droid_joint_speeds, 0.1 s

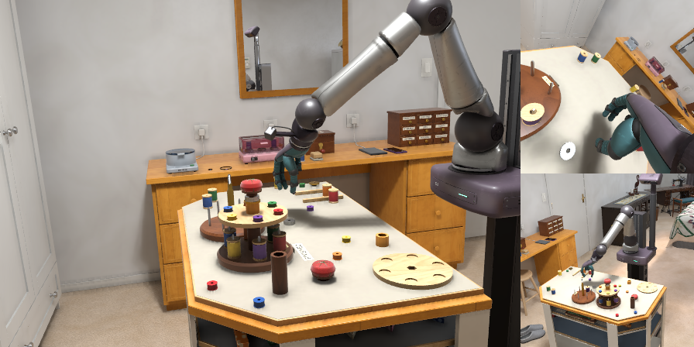R joints -18 34 -28 99 -30 42 92, 547 -132 100, -2 0 -100, 25 -97 -1, 41, tips 15 19 124, 24 75 125, 6 75 126, -10 41 66, -21 39 59. Torso joints 664. Base. Camera 854 1082 432, -18 -96 -23, -98 20 -5

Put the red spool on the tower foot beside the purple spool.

[0.08, -0.41, -0.28, 0.76, -0.51, -0.85, -0.27, 0.57, 0.000, 0.000, 0.000, 0.000, 0.000, 0.000, 0.000, 0.000, 0.000, 0.000, 0.000, 0.000, 0.000, 0.000, 0.000, 0.000, 0.000, 0.000, 0.00]
